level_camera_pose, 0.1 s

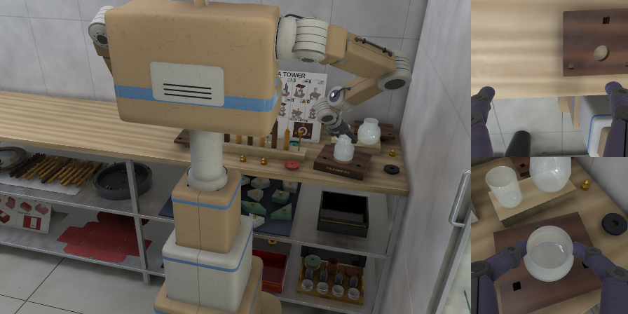R 415 711 1398, 49 70 51, 71 1 -70, 45, tips 0 -31 146, 0 31 146. L -282 656 1591, 0 100 0, 97 0 -26, 126, tips 0 75 146, 0 -74 147. Base. Camera 838, 0 49 87, 100 0 0
R604678600549570551571501430045t500500500i500500500 L430664648500600500597500474126t500500500i500500500 B500500500

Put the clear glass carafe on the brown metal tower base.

R604679600550571550571500430030t500518495i500473492
